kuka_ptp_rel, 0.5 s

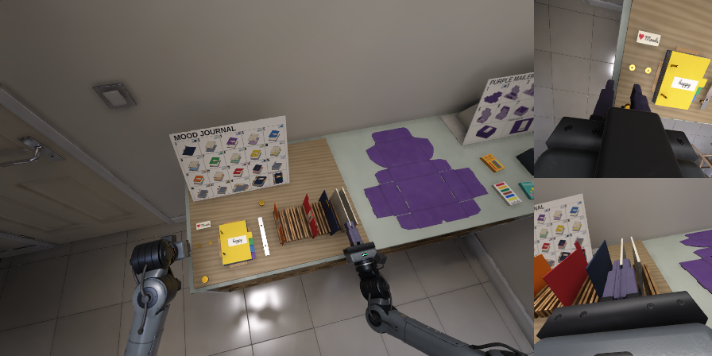R joints 5 45 -76 77 65 10 -123, 444 -298 906, 98 21 0, 21 -98 0, 3. L joints -21 6 -3 125 20 -90 -2, 355 279 946, 25 5 -97, 21 -98 0, 30. Torso joints 575. Base. Head 0 62. Camera 224 0 1689, 47 0 -88, 0 -100 0

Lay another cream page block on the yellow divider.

R: PTP_REL {A1 0.28, A2 5.92, A3 -0.31, A4 10.48, A5 -0.65, A6 -3.56, A7 -3.67}
R: GRIP(0.4)
